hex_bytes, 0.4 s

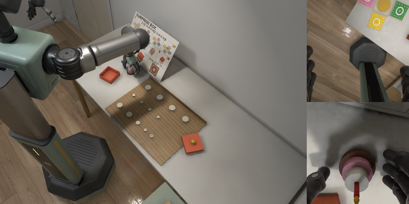R -145 1227 1135, 0 100 0, 83 0 -55, 81, tips 0 -53 145, 23 46 147, 0 46 147, -23 46 147. L -625 856 1192, 0 100 0, 95 0 -31, 126, tips 0 76 145, 23 -74 147, 0 -74 147, -23 -74 147. Base. Camera 1252, 1 82 58, 100 -1 0

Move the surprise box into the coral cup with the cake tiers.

8077FF83480080080063480081180080080080780080C8028007F8802800800800800800800000800800800800800800800800800800800800800800800
